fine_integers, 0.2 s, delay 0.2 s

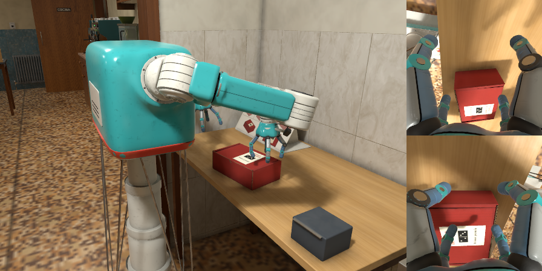R 440 -115 141, 0 -5 -100, -83 56 -3, 86, tips 0 -50 123, 50 0 123, 0 50 123, -49 0 123. L 369 255 165, 15 -6 -99, 57 82 3, 123, tips 0 68 123, 69 0 123, 0 -68 123, -69 0 123. Base. Camera -243 -997 607, 41 85 -34, 90 -43 -1
44014,-11471,14087,14591,-27542,649,8613,0,-4989,12295,5000,0,12297,0,4964,12323,-4949,0,12329,36922,25461,16484,8937,28458,-231,12308,0,6822,12325,6900,0,12332,0,-6826,12310,-6878,0,12325,0,0,0

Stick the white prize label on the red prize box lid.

43802,-5555,10123,14206,-26774,1309,8636,0,-4964,12295,5048,0,12308,0,4973,12316,-5006,0,12311,36845,25393,16534,8942,28446,-230,12313,0,6884,12313,6912,0,12330,0,-6872,12378,-6881,0,12341,-14,-2,-1
